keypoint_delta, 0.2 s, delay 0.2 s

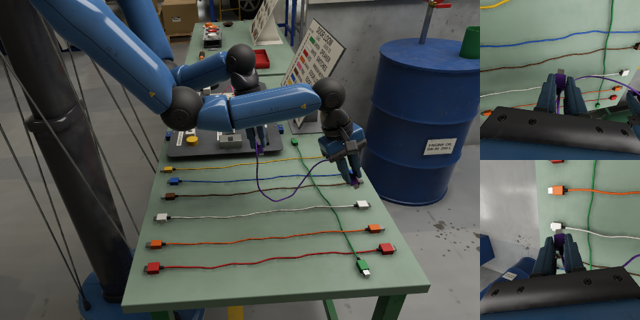R 255 517 677, 34 94 -6, -91 32 -26, 18. L 30 486 793, 17 96 -20, 96 -21 -19, 18. Base. Camera 634, -2 56 83, 100 4 0

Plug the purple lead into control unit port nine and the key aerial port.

R507448492435523495464504518 L541470495489507530525500525 B500500500
